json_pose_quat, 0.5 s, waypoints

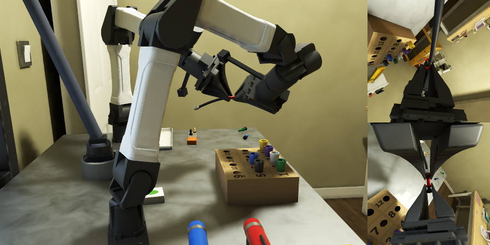R 368 -38 193, -5 87 -50, 51 45 73, 13. L 351 -8 188, 77 -30 -56, 63 48 61, 11. Camera 65 -876 340, 18 95 -24, 98 -19 -3
{"right": {"position": [0.368, -0.038, 0.193], "rotation": [0.154, -0.214, -0.838, -0.477], "gripper": 0.013}, "left": {"position": [0.351, -0.008, 0.188], "rotation": [0.457, 0.501, 0.727, 0.107], "gripper": 0.011}}

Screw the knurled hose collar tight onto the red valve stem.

{"right": {"rotation": [0.155, -0.214, -0.837, -0.479], "gripper": 0.002}, "left": {"position": [0.350, -0.009, 0.186], "rotation": [0.541, 0.469, 0.544, 0.438], "gripper": 0.027}}
